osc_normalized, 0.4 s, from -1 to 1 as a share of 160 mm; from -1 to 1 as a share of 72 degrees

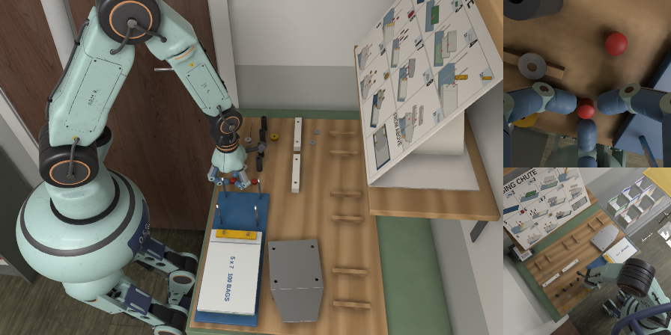R 296 145 13, 0 0 -100, -17 -98 0, 21, tips 0 -19 133, 16 9 133, -16 9 132. Base. Camera 482 -574 932, -12 64 -76, 99 11 -6

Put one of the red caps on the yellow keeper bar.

[0.000, 0.001, -0.013, 0.000, 0.000, 0.000, 0.79, 0.000, 0.033, 0.000, -0.026, -0.020, -0.001, 0.027, -0.013, -0.001, 0.000, 0.000, 0.000]
